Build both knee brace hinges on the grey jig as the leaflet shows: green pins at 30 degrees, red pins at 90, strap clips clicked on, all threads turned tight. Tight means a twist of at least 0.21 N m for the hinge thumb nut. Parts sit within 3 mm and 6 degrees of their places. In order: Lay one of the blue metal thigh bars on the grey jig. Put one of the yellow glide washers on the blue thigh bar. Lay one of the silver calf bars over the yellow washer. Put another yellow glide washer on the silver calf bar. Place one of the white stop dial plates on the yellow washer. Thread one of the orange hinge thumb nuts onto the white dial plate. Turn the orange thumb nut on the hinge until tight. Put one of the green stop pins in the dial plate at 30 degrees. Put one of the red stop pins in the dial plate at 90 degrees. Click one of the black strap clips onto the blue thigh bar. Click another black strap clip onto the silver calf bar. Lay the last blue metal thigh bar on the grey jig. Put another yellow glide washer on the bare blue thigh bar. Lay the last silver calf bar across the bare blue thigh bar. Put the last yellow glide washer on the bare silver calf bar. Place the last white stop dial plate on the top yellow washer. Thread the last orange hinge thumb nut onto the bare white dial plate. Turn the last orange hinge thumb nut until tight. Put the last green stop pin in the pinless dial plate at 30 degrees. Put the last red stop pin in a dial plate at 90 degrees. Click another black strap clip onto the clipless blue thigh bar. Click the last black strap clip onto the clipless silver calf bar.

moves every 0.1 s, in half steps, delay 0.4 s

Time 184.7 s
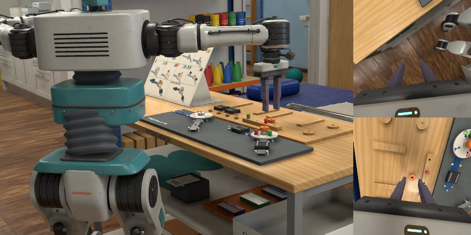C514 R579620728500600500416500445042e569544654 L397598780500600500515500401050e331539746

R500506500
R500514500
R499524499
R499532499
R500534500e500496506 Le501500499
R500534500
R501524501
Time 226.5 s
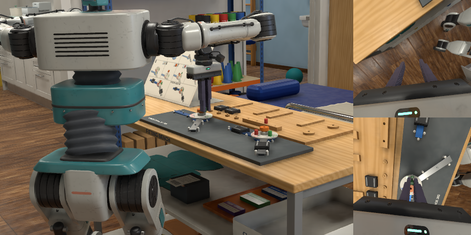C514 R520622743500600500417500445011e564541683 L397598780500600500515500401050e331539746

R500510500
R499510501
R500508500500500500510
R500504500500500500507
hold
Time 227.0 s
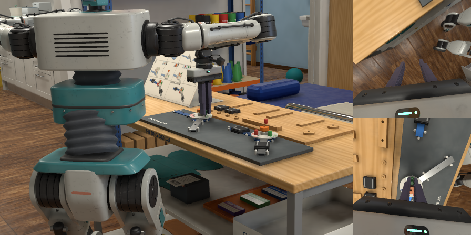C514 R520625742500600500417500445011e564542684 L397598780500600500515500401050e331539746

hold
hold
hold
hold
hold
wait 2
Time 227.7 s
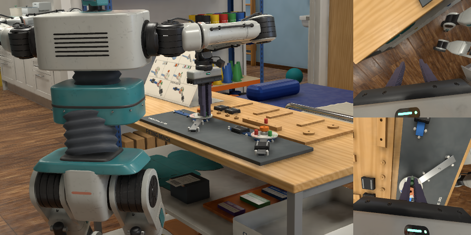C514 R520626743500600500417500445017e564543684 L397598780500600500515500401050e331539746

R500488500
R501476499500500500506
R507464496
R518458490
R544466477
R570480464
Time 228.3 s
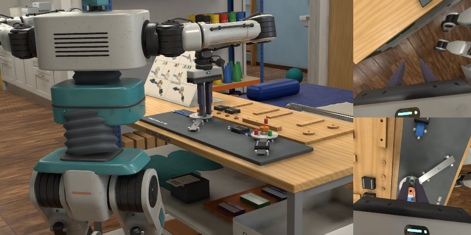C514 R520624742500600500417500445018e564542683 L397598780500600500515500401050e331539746

R587492454
R598498447
R602500443
R602500443
R598500447
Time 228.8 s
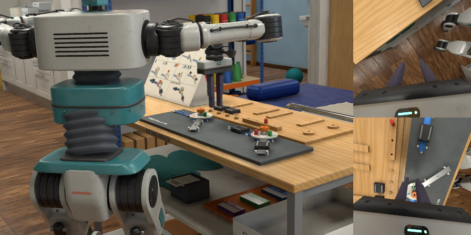C514 R534617735500600501417500445024e568541668 L397598780500600500515500401050e331539746

R590500451499502499500
R573502461
R553504472
R536506481
R526510487
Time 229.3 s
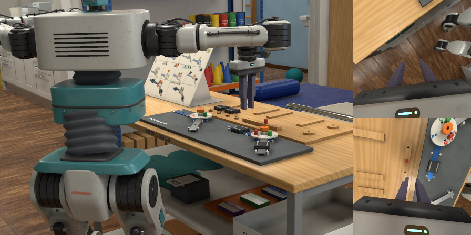C514 R562616720500600501417500445024e569545645 L397598780500600500515500401050e331539746

R515514492
R507516496
R501510499
hold
hold
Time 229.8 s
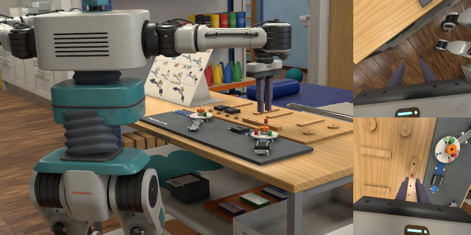C514 R571619715500600500416500445024e568545640 L397598780500600500515500401050e331539746

R500500500
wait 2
R500506500
R500516500
R500526500
R500530500
R500526500
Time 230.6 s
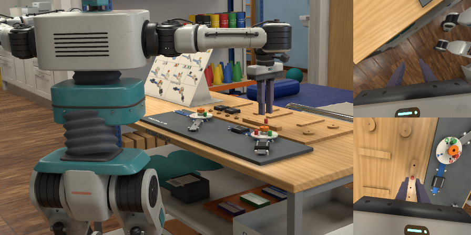C514 R572620715500600500416500445024e568545640 L397598780500600500515500401050e331539746

R500518500
R500510500
hold
hold
R500498500500500500476
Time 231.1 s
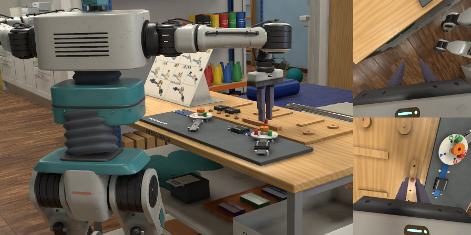C514 R572627715500600500416500445024e568546641 L397598780500600500515500401050e331539746

hold
R500500500
hold
hold
hold
R500490500
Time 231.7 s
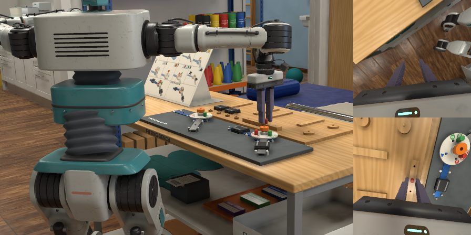C514 R572628715500600500416500445012e568546641 L397598780500600500515500401050e331539746

R500474500
R500456500
R497444503500498500500
R480448510500490500500
R461462519499482501500
R437478535497470500500
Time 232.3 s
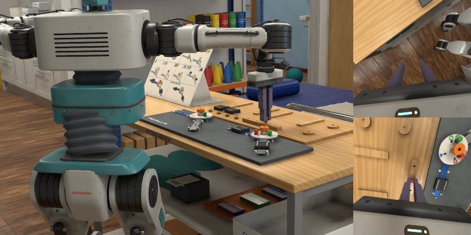C514 R572624714500600500416500445011e568545640 L397598780500600500515500401050e331539746

R415492546500460500500
R402498553500454500500
R396500555500450500500
R395502557501450501500e498488588 Le499500499
R395500557500450503500
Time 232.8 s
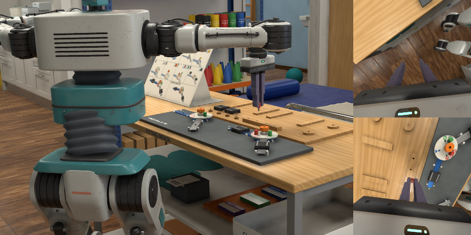C514 R561613720501600500428500431011e569544648 L397598780500600500515500401050e331539746

R395498557500450503500
R396500555501450501500
R405502550501454501500
R415504544501460501500
R436512533501472501500
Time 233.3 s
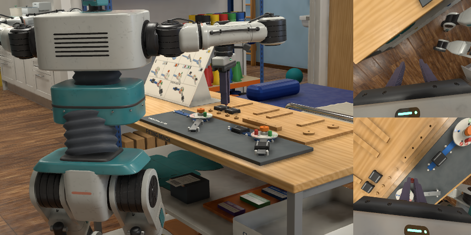C514 R535613734501600500463500407011e568542668 L397598780500600500515500401050e331539746

R461522522500482500500
R482528510500490500500e489506521
R494530503e498504504
R500526500
R501518499
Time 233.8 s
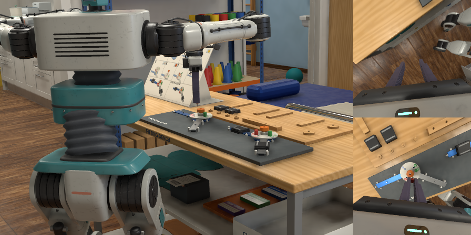C514 R509615747500600500504500400011e560543693 L397598780500600500515500401050e331539746

R501508501
hold
R500500500
hold
hold
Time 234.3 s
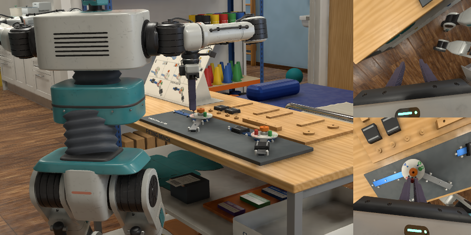C514 R508622748500600500507500400011e559544694 L397598780500600500515500401050e331538746

hold
R500504500
R500506500
R501508499
R501510499
R500510500
R500510500
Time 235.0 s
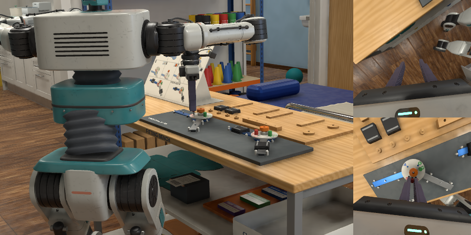C514 R508622748500600500507500400011e559544695 L397598780500600500515500401050e331538746

R500510500
R500508500
R500508500
R500508500501500501510
R500504500501500501507
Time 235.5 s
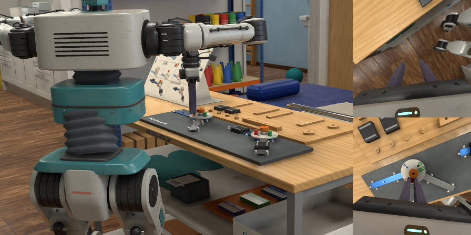C514 R508625748500600500507500400011e559546695 L397598780500600500515500401050e331538746

R500502500
hold
hold
hold
hold
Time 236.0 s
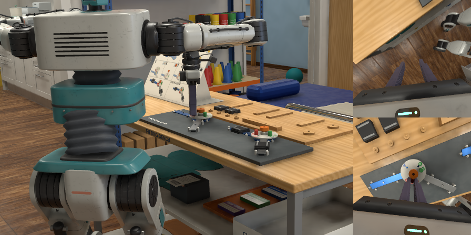C514 R508626748500600500507500400018e559546694 L397598780500600500515500401050e331538746

hold
R500488500
R501472501500502500533
R505460509500508500500
R515458519500516500500
R533468543499532499500
R549482566500548500500
R562494584500562500500
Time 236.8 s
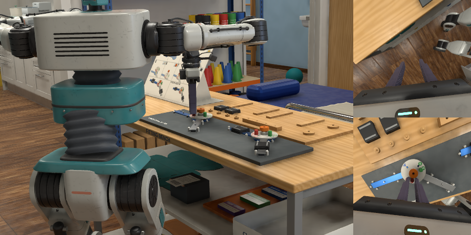C514 R508623748500600500505500400018e559544694 L397598780500600500515500401050e331538746

R570500596500570500500
R571502597501570499500e466498546
R567500590501566499500e462496548
R557500575501556499500
R543502560501544499500
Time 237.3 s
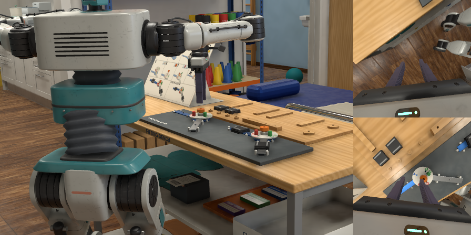C514 R521616765500600499463499407051e555543701 L397598780500600500515500401050e331538746

R530506543503530497500
R521510529503520497500
R513516518501512499500
R507518507501506499500
R503512503
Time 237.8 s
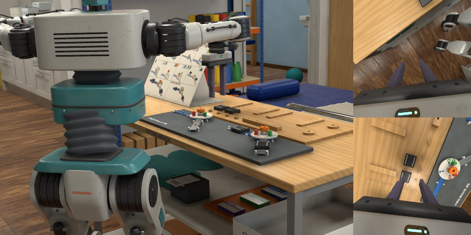C514 R536617786499600499421499439051e545544712 L397598780500600500515500401050e331538746

R501504501
hold
hold
hold
R500510500
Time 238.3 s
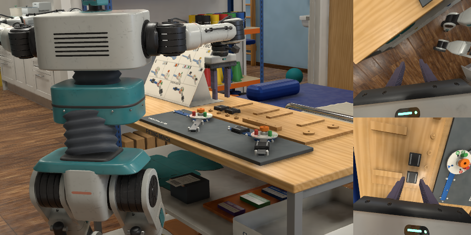C514 R538620789500600500416500445051e543546714 L397598780500600500515500401050e331538746

R500522500
R500536500
R500544500
R500538500
R500528500
R500514500
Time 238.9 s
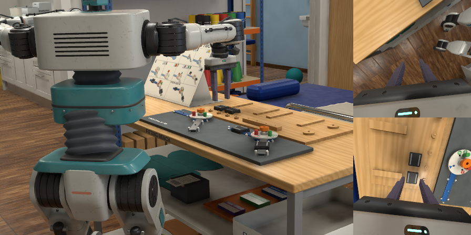C514 R538624789500600500416500445051e542548715 L397598780500600500515500401050e331538746

hold
hold
R500500500500500500460
R500500500500500500460
R500500500500500500460
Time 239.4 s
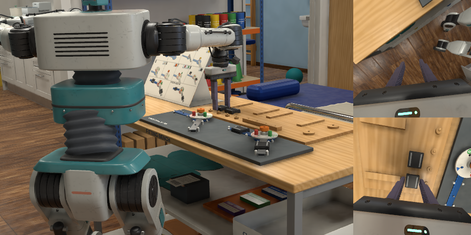C514 R538631789500600500416500445051e541551715 L397598780500600500515500401050e331538746

hold
R500500500500500500460
R500500500500500500490
R500500500500500500490
R500500500500500500490
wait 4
R500488500
R500474500
R500456500
R497442500
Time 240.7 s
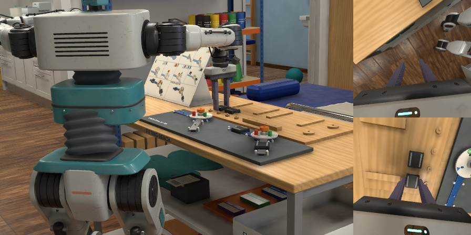C514 R538631789500600500416500445043e541551715 L397598780500600500515500401050e331538746

R483446493
R463460485
R433476474
R410490465
R396496462
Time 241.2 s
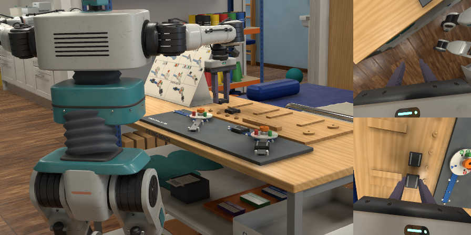C514 R538621789500600501416500445043e543545714 L397598780500600500515500401050e331538746

R393500459
R401506462
R417512470e487498512
R444526480
R471536489499500501500
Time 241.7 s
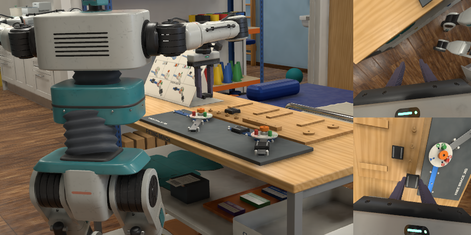C514 R515616781501600501416501445043e546543712 L397598780500600500515500401050e331538746

R489540494
R497534500
R500526500
R500516500
R500508500
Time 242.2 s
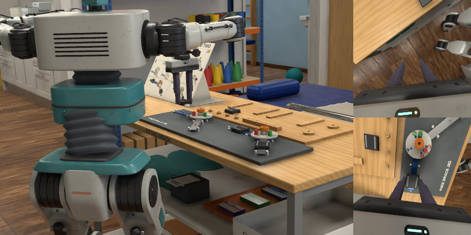C514 R499622774500600500416500445043e543545714 L397598780500600500515500401050e331539746

hold
R501500501
hold
R500500500
hold
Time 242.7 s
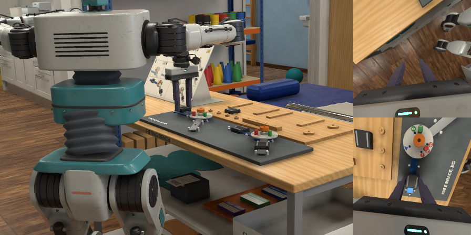C514 R499628774500600500416500445043e543547714 L397598780500600500515500401050e331539746

hold
R500504500
R500510500
R500512500500502500500
R500512500
R500516500
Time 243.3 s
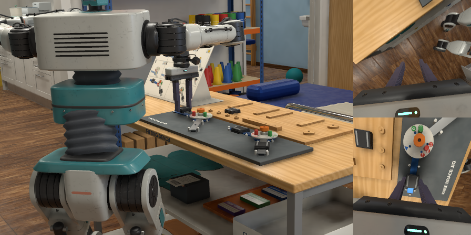C514 R499628774500600500416500445043e543548714 L397598780500600500515500401050e331539746

R500518500
R500524500
R501530499
hold
hold
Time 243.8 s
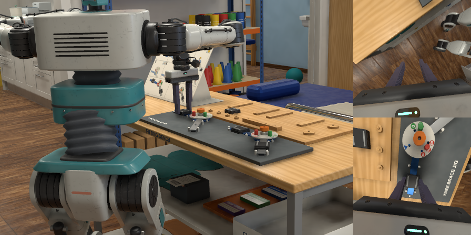C514 R499630774500600500416500446043e542549714 L397598780500600500515500401050e331538746

R500522500
R500514500
R500508500
R500502500
R500500500
hold
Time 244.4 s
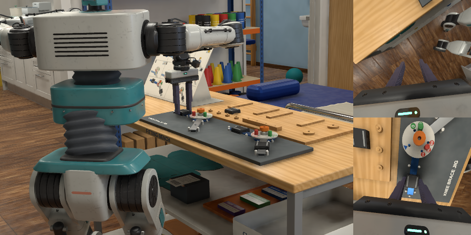C514 R499631774500600500416500446043e542549715 L397598780500600500515500401050e331539746

hold
R500500500500500500510
R500500500500500500507
hold
hold
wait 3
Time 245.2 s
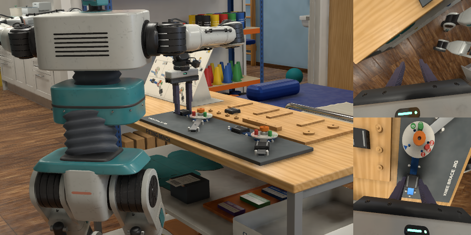C514 R499631774500600500416500446045e542549714 L397598780500600500515500401050e331538746

hold
R500488500
R500472500
R503452500
R508442500
R535452501
